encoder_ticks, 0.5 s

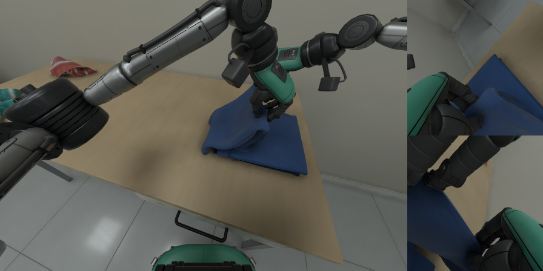R joints -39 120 54 102 119 -33 -51, 615 -195 967, 48 -2 -88, 30 94 14, 3, tips 14 42 123, 16 61 126, 3 58 126, -12 52 121, -28 54 110. L joints 97 8 -65 92 86 -81 -33, 460 -143 969, 28 3 -96, 30 95 12, 0, tips 16 -45 122, 22 -62 126, 3 -59 126, -13 -55 122, -28 -54 109. Torso joints 159. Base. Head 0 35. Camera 190 0 1196, 66 0 -75, 0 -100 0
1605,3411,2666,3214,3403,1672,1466,3,14,42,123,16,61,126,3,58,126,-12,52,121,-28,54,110,3148,2143,1306,3091,3025,1127,1674,0,16,-45,122,22,-62,126,3,-59,126,-13,-55,122,-28,-54,109,159,0,0,2048,2048,2447

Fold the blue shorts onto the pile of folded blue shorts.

1562,3309,2680,3231,3450,1681,1353,0,19,71,107,20,39,117,4,47,120,-12,53,122,-27,54,110,3154,2061,1260,3041,2981,1140,1701,0,20,-71,107,20,-39,117,5,-48,121,-13,-53,122,-28,-54,109,159,0,0,2048,2048,2447
